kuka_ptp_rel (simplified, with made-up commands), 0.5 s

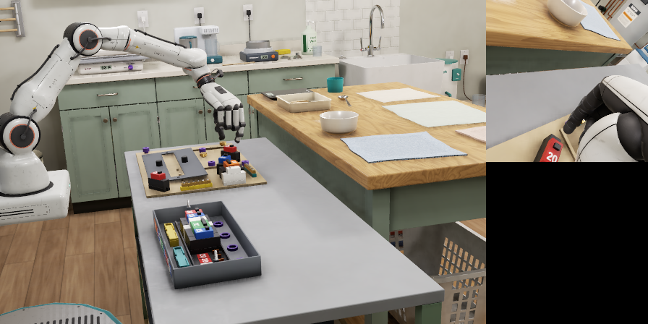R joints -22 37 75 -62 77 71, 747 139 100, -1 0 -100, 58 -82 0, 31, tips 21 30 176, 21 103 178, 9 61 105, -14 57 94, -31 56 84. Torso joints 405. Base. Camera 334 -1938 605, 21 94 -27, 97 -23 -5

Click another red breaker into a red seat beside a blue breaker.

PTP_REL {A1 0.20, A2 0.07, A3 -0.08, A4 0.04, A5 -0.14, A6 -0.12}
GRIP(30.9)
